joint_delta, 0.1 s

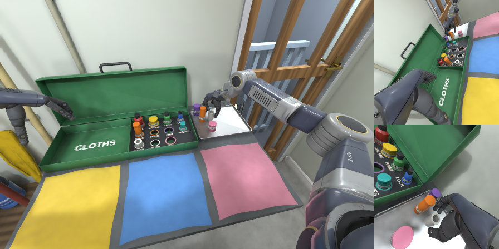R joints 42 86 -82 60 87 -58 -8, 668 -253 43, 0 0 -100, 91 42 0, 42, tips 15 18 125, 24 76 125, 7 75 125, -10 40 66, -21 39 60. L joints 55 82 -42 83 88 -102 -21, 502 296 203, -1 0 -100, -71 71 0, 96, tips 15 12 123, 21 -106 124, 4 -106 125, -13 -107 122, -28 -104 102. Torso joints 511. Base. Head -12 42. Camera 116 -17 499, 72 -15 -67, -21 -98 0

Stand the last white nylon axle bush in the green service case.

R499500500500500500501498t500503500i500498500m500498500r500500500l500500500 B500500500 E500501
